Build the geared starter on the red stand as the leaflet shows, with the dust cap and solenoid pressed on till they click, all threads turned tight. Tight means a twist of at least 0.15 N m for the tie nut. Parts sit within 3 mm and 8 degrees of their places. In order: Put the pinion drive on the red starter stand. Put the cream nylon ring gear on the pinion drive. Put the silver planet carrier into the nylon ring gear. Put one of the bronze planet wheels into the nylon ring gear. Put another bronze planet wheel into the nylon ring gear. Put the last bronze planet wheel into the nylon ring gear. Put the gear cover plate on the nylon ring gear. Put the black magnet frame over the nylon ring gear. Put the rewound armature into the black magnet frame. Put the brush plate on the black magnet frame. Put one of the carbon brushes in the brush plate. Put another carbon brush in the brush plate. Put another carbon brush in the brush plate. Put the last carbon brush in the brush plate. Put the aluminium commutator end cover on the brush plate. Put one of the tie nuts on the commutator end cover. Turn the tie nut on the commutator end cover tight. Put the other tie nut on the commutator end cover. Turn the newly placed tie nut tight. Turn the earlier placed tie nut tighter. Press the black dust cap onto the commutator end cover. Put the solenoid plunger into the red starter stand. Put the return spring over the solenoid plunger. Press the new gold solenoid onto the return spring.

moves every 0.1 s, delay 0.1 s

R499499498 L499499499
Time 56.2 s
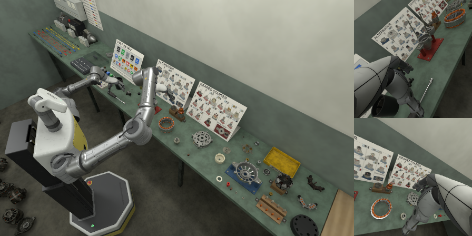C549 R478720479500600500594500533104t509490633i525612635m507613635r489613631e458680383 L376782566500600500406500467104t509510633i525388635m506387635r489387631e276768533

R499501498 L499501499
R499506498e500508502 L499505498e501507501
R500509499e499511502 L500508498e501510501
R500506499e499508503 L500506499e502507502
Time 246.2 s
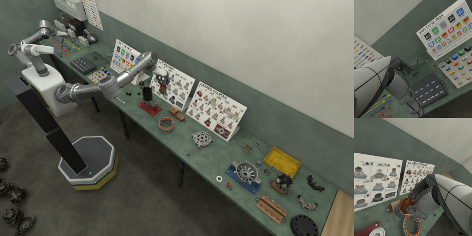C549 R476734538501600500600499493019t516533634i526567636m506569635r489547560e410682461 L257739670500600500434500425104t509510633i525388635m506387635r489387631e166733630

R456472520t503534486e496485511
R456472520500501501500t503534486e496485513
R456475520t503534486e496484515
R457480520t503534486e496485516
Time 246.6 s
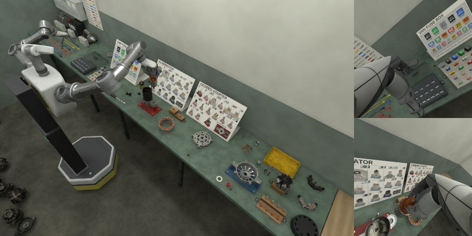C549 R457724547501600501600499492019t516533634i526567636m506569635r489547560e408677463 L257739670500600500434500425104t509510633i525388635m506387635r489387631e166733630

R464495516499501501500t503534486e499490515
R478516509t503534486e503498511
R490528504t503534486e504503507
R497528500t503534486e504505504
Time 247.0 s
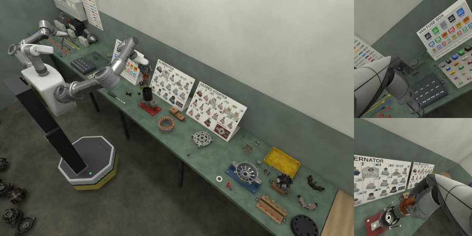C549 R445728553500600499600500491019t516533634i526567636m506569635r489547560e408674468 L257739670500600500434500425104t509510633i525388635m506387635r489387631e166733630

R498517498t503534486e503504502
R498504498t503534486e502502501
Rt503534486e501500501
Rt503534486
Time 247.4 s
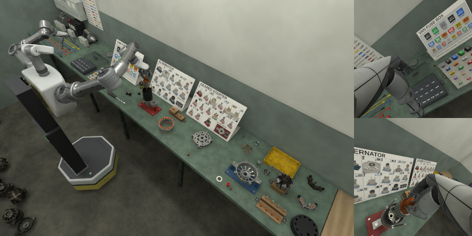C549 R445734553500600500600500491019t516533634i526567636m506569635r489547560e409675468 L257739670500600500434500425104t509510633i525388635m506387635r489387631e166733630

Rt503534486
R498502499t503534486
R497509498500500499500t503534486
R497516498t503534486
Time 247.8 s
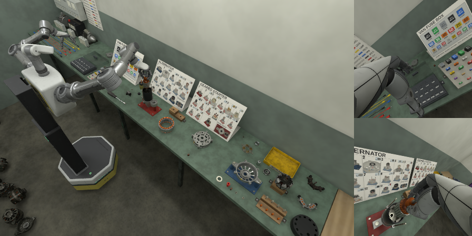C549 R444735553500600500600500491019t516533634i526567636m506569635r489547560e409675468 L257739670500600500434500425104t509510633i525388635m506387635r489387631e166733630

R499520498t503534485
R499521499t503534485m499482491
R499519499t503534486
R498512499t503534486e501501506
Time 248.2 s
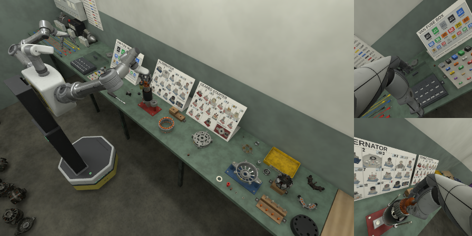C549 R444746553501600499600499491019t516533634i526567636m506569635r489547560e411678469 L257739670500600500434500425104t509510633i525388635m506387635r489387631e166733630

R498503499t503534486
Rt503534486
Rt503534486
Rt503534486
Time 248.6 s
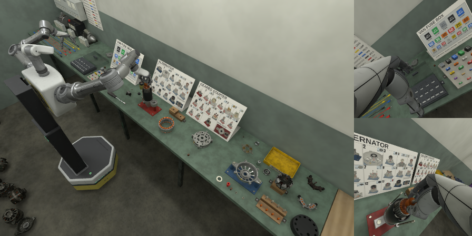C549 R444749553501600500600499491019t516533634i526567636m505569635r489547560e411678470 L257739670500600500434500425104t509510633i525388635m506387635r489387631e166733630

R500498498t502534486
R500500498500500499500t502534486
R499501498t502534486
R498501499t502534486
